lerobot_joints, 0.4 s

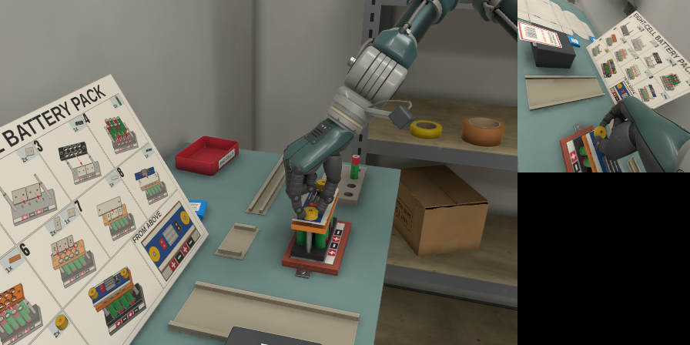R joints 131 42 -132 129 75 -36 52, 449 -40 104, 0 -1 -100, 76 65 -1, 7, tips 15 31 124, 16 63 126, 7 44 68, -10 41 60, -21 40 54. Torso joints 626. Base. Camera 289 666 517, 30 -85 -44, -94 -33 0
{"j1.pos": 131.2, "j2.pos": 42.1, "j3.pos": -132.4, "j4.pos": 128.7, "j5.pos": 75.2, "j6.pos": -35.5, "j7.pos": 52.2, "grip.pos": 8, "thumb_x.pos": 15.3, "thumb_y.pos": 31.0, "thumb_z.pos": 123.6, "index_x.pos": 15.6, "index_y.pos": 62.7, "index_z.pos": 125.6, "middle_x.pos": 6.5, "middle_y.pos": 44.3, "middle_z.pos": 67.9, "ring_x.pos": -9.7, "ring_y.pos": 40.5, "ring_z.pos": 59.9, "little_x.pos": -21.0, "little_y.pos": 39.6, "little_z.pos": 54.2, "t1.pos": 626.0, "forward.pos": 0.0, "left.pos": 0.0, "turn_left.pos": 0.0}

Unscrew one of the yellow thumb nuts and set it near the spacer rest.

{"j1.pos": 117.9, "j2.pos": 48.9, "j3.pos": -119.2, "j4.pos": 119.8, "j5.pos": 106.3, "j6.pos": -38.8, "j7.pos": -7.2, "grip.pos": 0, "thumb_x.pos": 16.5, "thumb_y.pos": 42.2, "thumb_z.pos": 120.4, "index_x.pos": 17.8, "index_y.pos": 48.1, "index_z.pos": 121.2, "middle_x.pos": 6.5, "middle_y.pos": 44.3, "middle_z.pos": 64.4, "ring_x.pos": -9.8, "ring_y.pos": 41.0, "ring_z.pos": 57.2, "little_x.pos": -21.1, "little_y.pos": 40.6, "little_z.pos": 51.8, "t1.pos": 626.6, "forward.pos": 0.0, "left.pos": -0.1, "turn_left.pos": 0.0}
